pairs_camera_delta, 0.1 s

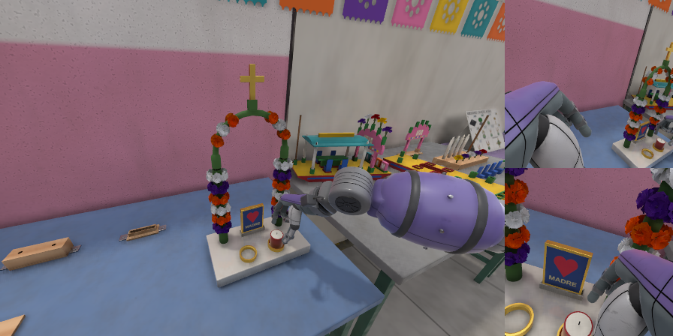R 74 164 486, -34 88 34, -29 -44 85, 35, tips 15 12 125, 15 81 126, 6 43 74, -10 40 66. L -381 80 105, 71 51 48, 10 60 -79, 29, tips 15 -17 124, 15 -77 125, 6 -44 74, -10 -40 66. Base. Head -6 26. Camera 449, 0 -90 -43

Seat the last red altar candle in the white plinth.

R: position x=+20 y=-29 z=-29 rotation rx=+0.3 ry=-0.4 rz=+2.1 thumb thumb_x=+0 thumb_y=+0 thumb_z=+0 index index_x=+0 index_y=+0 index_z=+0 middle middle_x=+0 middle_y=+0 middle_z=+0 ring ring_x=+0 ring_y=+0 ring_z=-1 | L: position x=+4 y=+43 z=+29 rotation rx=-1.2 ry=+1.2 rz=+7.0 grip=+4 thumb thumb_x=+1 thumb_y=+3 thumb_z=+0 index index_x=+0 index_y=-2 index_z=+0 middle middle_x=+0 middle_y=+0 middle_z=+0 ring ring_x=+0 ring_y=+0 ring_z=-1 | base forward=+0 left=+0 turn_left=+0.0 | head pan=+0.1 tilt=+0.1
